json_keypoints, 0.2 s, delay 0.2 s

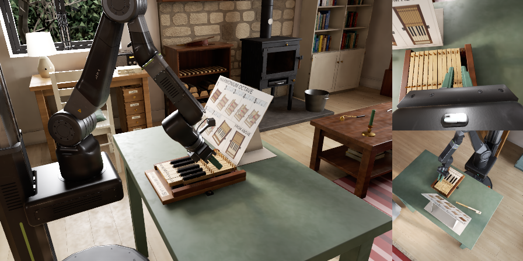R 483 -231 68, 63 -4 -78, -6 -100 1, 17. Base. Camera 14 -1006 581, 42 82 -39, 89 -46 -3
{"arm": {"points": [408.0, -226.3, 161.1, 484.3, -212.8, 67.7, 482.3, -249.8, 68.0]}, "base": [0.0, 0.0, 0.000]}

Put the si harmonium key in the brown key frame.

{"arm": {"points": [423.7, -150.4, 193.5, 505.2, -147.9, 102.0, 491.3, -195.9, 102.0]}, "base": [0.0, 0.1, 0.000]}
